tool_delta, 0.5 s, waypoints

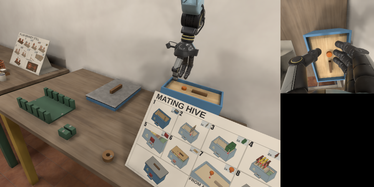R 240 281 751, 2 100 2, 60 -3 80, 37, tips 0 -31 176, 30 32 178, 0 29 178, -30 32 178. Base. Camera 514, 6 49 87, 99 -11 0

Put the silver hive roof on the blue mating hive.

R652452519500498567499t500500500i500496500m500499500r500497500 B500500500
